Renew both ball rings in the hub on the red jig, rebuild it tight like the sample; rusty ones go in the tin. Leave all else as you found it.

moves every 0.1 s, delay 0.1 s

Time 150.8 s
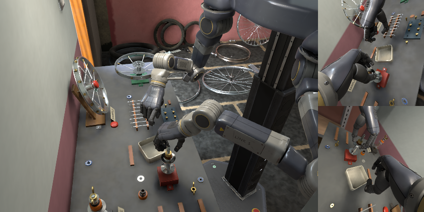C540 R493668419494598483467482407021t516522606i517572608m506544574r490540566l478539560e539663506 L510666386500600500587500451023t515473624i521434625m504434625r487433622l473431609e593621322

L491500466
L481500468
L477501479e487494500
L484500500
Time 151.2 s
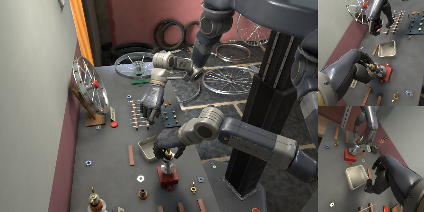C540 R493668419494598483467482407021t516522606i517572608m506544574r490540566l478539560e539663506 L505666375500600500587500451026t515473624i521431626m504433625r487433622l473431609e593620322

L495499521
L510499533
L522499534t501498500
L524498520t506493499e509503499
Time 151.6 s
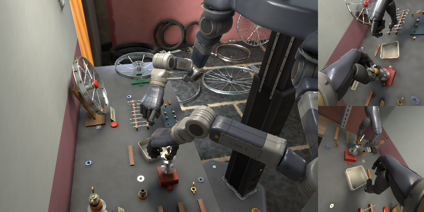C540 R493668418494598483467482407021t516522606i517572608m506544574r490540566l478539560e539663506 L506666385500600500587500451026t514476625i521434625m504434625r487433622l473431609e589621323

L519499497t502497499e518498495
L505500478t500499500
L492500467
L481500468
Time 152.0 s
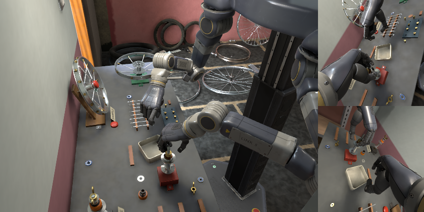C540 R493668419494598483467482407021t516522606i517572608m506544574r490540566l478539560e539663506 L509665379500600500587500450027t515473624i521434625m504428627r487432622l473431609e595620321

L478501477
L485501488
hold
hold
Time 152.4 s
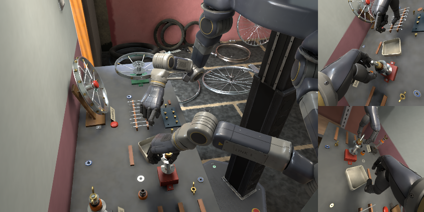C540 R493668418494598483467482407021t516522606i517572608m506544574r490540566l478539560e539663506 L502666373501600500587500451024t515473625i521434625m504434625r487433622l473431609e592619322

hold
L504499507500500501500
L508498512501500502500e504500499
L510498514501500502500
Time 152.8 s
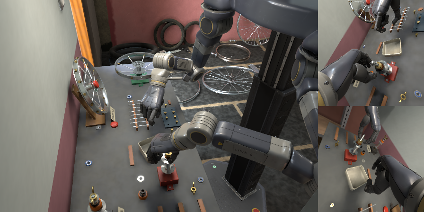C540 R493668419494598483467482407021t516522606i517572608m506544574r490540566l478539560e539663506 L503666375500600500587501451023t515473625i521434625m504434625r487433622l473431609e593619321

L509498513501500502500
L506498509
L502499503
hold
